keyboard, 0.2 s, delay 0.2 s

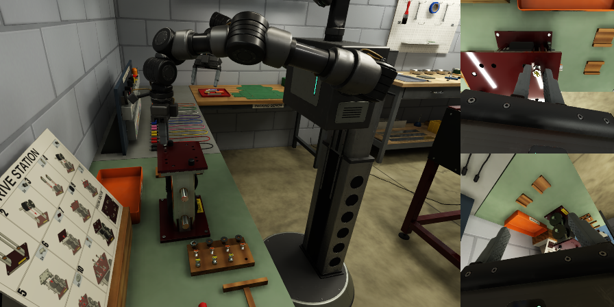R -107 271 1297, -15 88 -45, 95 0 -31, 100. L -194 354 829, 0 100 0, -1 0 100, 22. Camera 1394, 2 43 90, 100 -4 0

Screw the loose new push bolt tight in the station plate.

L> q25
